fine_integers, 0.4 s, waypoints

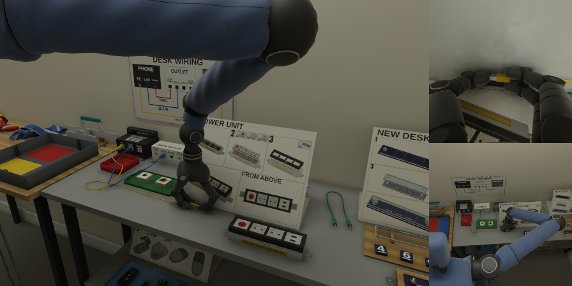R 564 -432 4, 0 0 -100, -5 100 0, 26, tips 0 -32 159, 15 16 161, -15 18 161. Base. Camera -196 -862 593, 84 39 -38, 42 -91 0
56402,-43196,389,-723,31374,-25,2609,0,-3161,15904,1517,1629,16057,-1517,1766,16081,0,0,0

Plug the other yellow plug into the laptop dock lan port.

56405,-43204,356,-729,31363,-3,2346,0,-3708,16021,1517,847,15969,-1517,944,15992,2,10,6
